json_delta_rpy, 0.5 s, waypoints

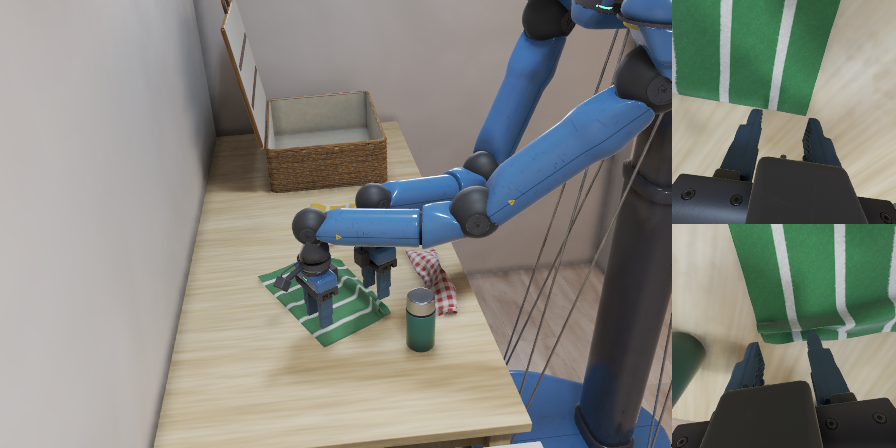R 511 14 70, 0 0 -100, 45 -89 0, 44. L 645 84 65, 0 0 -100, -47 88 0, 42. Base. Camera 656 1140 926, -5 -86 -52, -99 9 -6

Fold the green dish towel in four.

{"right": {"position": {"x": 0.5, "y": 0.3, "z": -47.0}, "rotation": {"roll": 0.2, "pitch": 0.0, "yaw": 0.7}}, "left": {"position": {"x": -0.2, "y": 0.5, "z": -44.0}, "rotation": {"roll": -0.2, "pitch": 0.0, "yaw": -0.5}}, "base": {"forward": 0.0, "left": -0.1, "turn_left": 0.0}}
